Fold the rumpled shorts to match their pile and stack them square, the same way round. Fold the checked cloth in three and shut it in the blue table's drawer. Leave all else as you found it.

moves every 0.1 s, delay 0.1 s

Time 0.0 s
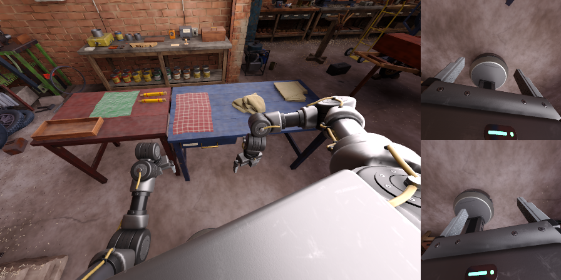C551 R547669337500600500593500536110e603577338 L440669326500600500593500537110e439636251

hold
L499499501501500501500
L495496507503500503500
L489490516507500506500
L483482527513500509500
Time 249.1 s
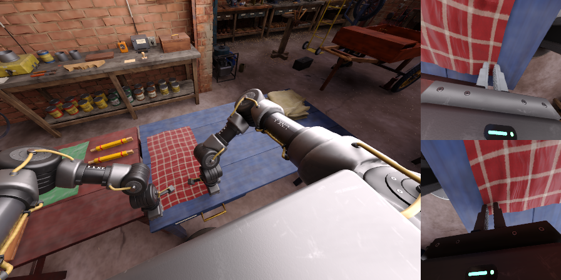C551 R501680312499600503463496593012e538577346 L443681288499600502537502407012e391578287

hold
R500502501500500500497
hold
L499502500501500500495
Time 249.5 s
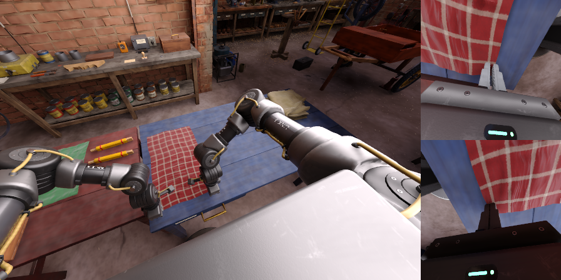C551 R501681312499600503463497593000e538577346 L442681288499600502537502407006e391578287

hold
hold
hold
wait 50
R500497501 L500497501
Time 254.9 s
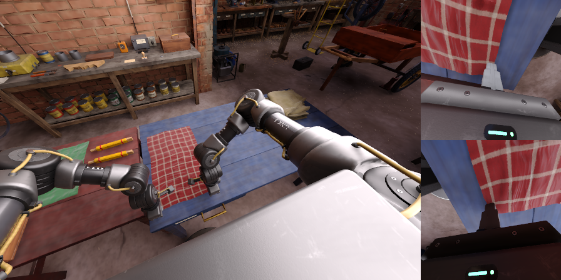C551 R501681312499600503463497593000e538577346 L442681288499600503537503407000e391578287

R500493501500500500508 L499493501499500500510
R499492502 L499492502499500500508
R499493502500500500526 L499493502500500500526
R499494503 L499494504499500500500
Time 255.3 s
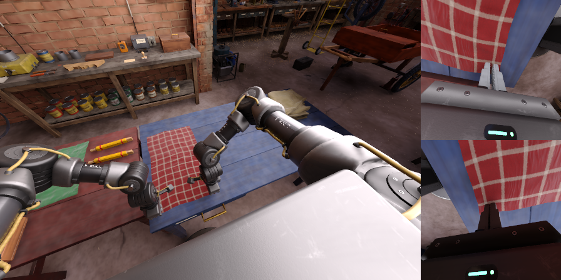C551 R501678312499600503463497593016e538575347 L442678289499600502537502407006e391576287

R498496506499500500530 L498496506499500500540
R496497509498500500500 L497497509499500499500
R496498510498500499500 L496498509498500499500
R497499507 L497499507
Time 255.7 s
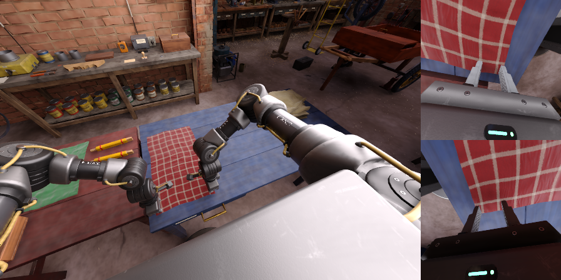C552 R499676316499600501463499593046e539573347 L441676292500600500537500407046e390574287

hold
hold
hold
hold
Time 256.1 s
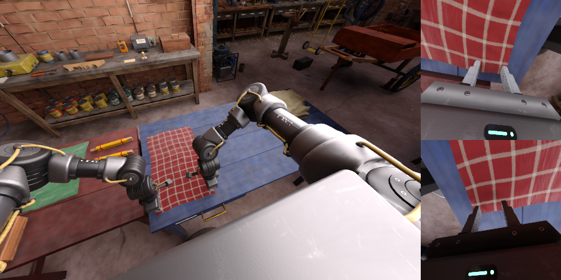C551 R499676316499600501463499593046e539573348 L441676293500600500537500407046e390574287

hold
hold
R501501500
hold
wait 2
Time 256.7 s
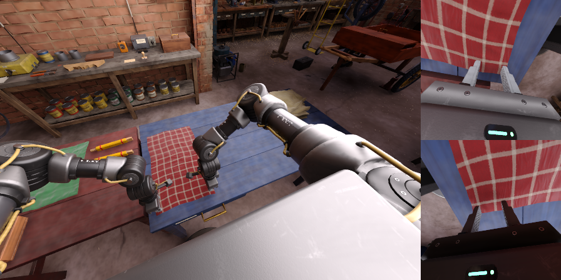C551 R499677316499600501463499593046e540573348 L441676293500600500537500407046e390574287

R499502495 L502502496
R499504492499500500500 L504505493
R500506492 L504507494
R501507496 L502507497
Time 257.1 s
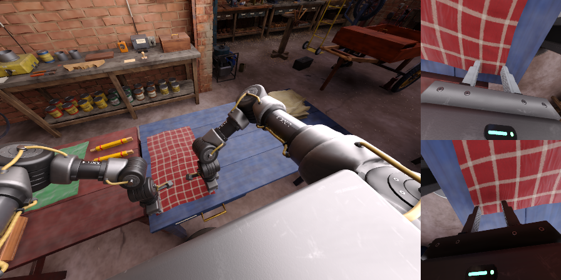C551 R499678314499600500463500593046e539575347 L442678291500600500537500407046e391576288

R501508498 L501508499
R500508500 L500509500
R500506500 L500506500
hold
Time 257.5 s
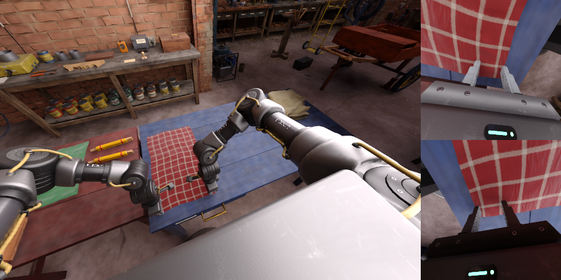C551 R499681314500600500463500593046e539577347 L442681291500600500537500407046e391578287

L499503500
hold
R500502500499500500493 L499503500500500500493
hold
hold
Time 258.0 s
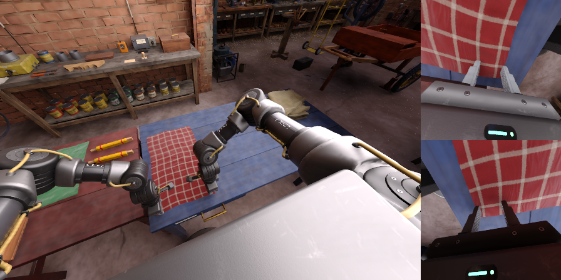C551 R499681314500600499463500593043e539577347 L442681291500600500537500407040e391578287

hold
R500502500500500500493 L499503500500500500493
hold
hold
